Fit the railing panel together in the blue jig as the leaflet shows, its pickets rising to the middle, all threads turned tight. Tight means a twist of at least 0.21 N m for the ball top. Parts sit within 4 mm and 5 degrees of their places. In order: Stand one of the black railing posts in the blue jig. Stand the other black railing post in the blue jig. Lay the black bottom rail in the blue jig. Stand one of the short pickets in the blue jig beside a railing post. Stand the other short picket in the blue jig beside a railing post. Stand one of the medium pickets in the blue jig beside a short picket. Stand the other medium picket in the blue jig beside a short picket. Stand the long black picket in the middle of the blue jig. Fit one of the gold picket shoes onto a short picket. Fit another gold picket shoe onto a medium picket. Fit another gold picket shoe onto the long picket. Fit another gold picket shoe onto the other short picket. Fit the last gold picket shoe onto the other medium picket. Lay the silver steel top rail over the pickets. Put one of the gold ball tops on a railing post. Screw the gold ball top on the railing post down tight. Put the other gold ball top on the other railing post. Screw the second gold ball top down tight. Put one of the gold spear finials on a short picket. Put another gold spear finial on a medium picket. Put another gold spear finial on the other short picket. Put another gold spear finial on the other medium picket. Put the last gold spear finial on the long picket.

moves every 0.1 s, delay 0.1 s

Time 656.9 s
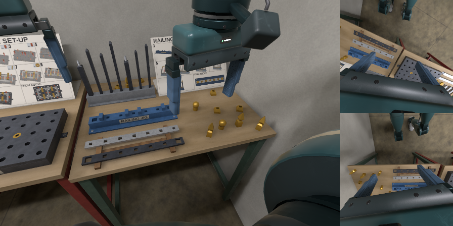C542 R519548309501600500411501455110e592487295 L445537304500600500410500456110e401494244 E473541

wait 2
R501499501500502500500
R504498503501505501500
R506498505501508501500
R508497507502510502500
R510496510502513502500
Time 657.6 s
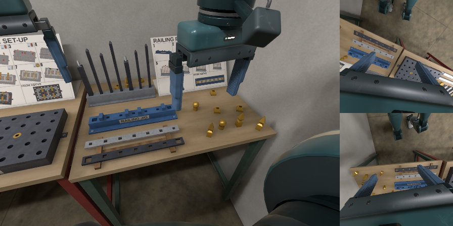C542 R520548310500600501407500463110e594487294 L445537304500600500410500456110e401494244 E473541

R513495511502516503500e514504488
R515495511502519504500
R517494512503521505500
R519495513502523505500e519511487
R520495513501525506500e519512485
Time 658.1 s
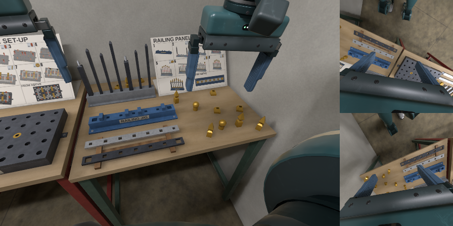C542 R528545316493600507400494495110e602491289 L445537304500600500410500456110e401494244 E473541

R521496512501527507500e520515486
R522497512500529508500e521519487
R522499511499529509500e521522488
R521501511498529509500
R520503510497530510500
